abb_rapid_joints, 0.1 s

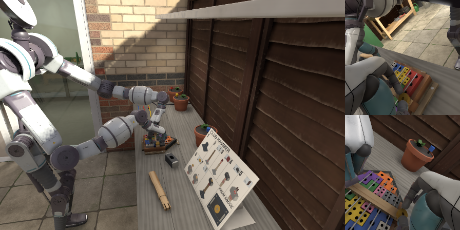R joints 35 21 -37 95 11 -73 37, 713 -89 828, 0 1 -100, 100 2 0, 8, tips 24 38 134, 27 76 136, 9 56 79. L joints 57 17 -45 56 79 -91 -94, 718 84 827, 1 0 -100, 46 89 0, 8, tips 26 -37 133, 27 -75 135, 9 -56 79. Torso joints 561. Base. Camera 570 -1225 1571, 19 89 -42, 98 -20 2
T_ROB_R: MoveAbsJ [34.8,20.9,-36.8,94.6,10.9,-72.5,36.8], vmax, fine, tool0;
T_ROB_R: g_MoveTo 7.5;
T_ROB_R: Set_thumb [24.1,38.2,133.7];
T_ROB_R: Set_index [26.7,76.2,135.6];
T_ROB_R: Set_middle [8.9,56.0,78.6];
T_ROB_L: MoveAbsJ [57.3,17.4,-44.9,56.4,78.9,-91.3,-94.3], vmax, fine, tool0;
T_ROB_L: g_MoveTo 7.7;
T_ROB_L: Set_thumb [25.5,-37.5,133.1];
T_ROB_L: Set_index [26.5,-75.5,134.9];
T_ROB_L: Set_middle [8.9,-55.7,79.3];
Set_torso [561.1];
Set_base [0.0,0.0,0.0];

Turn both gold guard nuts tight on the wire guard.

T_ROB_R: MoveAbsJ [34.3,18.7,-36.5,94.6,5.3,-76.5,43.7], vmax, fine, tool0;
T_ROB_R: g_MoveTo 0.0;
T_ROB_R: Set_thumb [30.0,54.4,126.4];
T_ROB_R: Set_index [29.0,62.2,128.7];
T_ROB_R: Set_middle [8.9,56.1,79.3];
T_ROB_L: MoveAbsJ [59.1,16.2,-46.8,53.6,79.1,-95.0,-101.2], vmax, fine, tool0;
T_ROB_L: g_MoveTo 0.0;
T_ROB_L: Set_thumb [25.1,-53.5,125.1];
T_ROB_L: Set_index [29.5,-60.5,126.9];
T_ROB_L: Set_middle [8.9,-55.8,79.6];
Set_base [0.1,0.1,0.0];
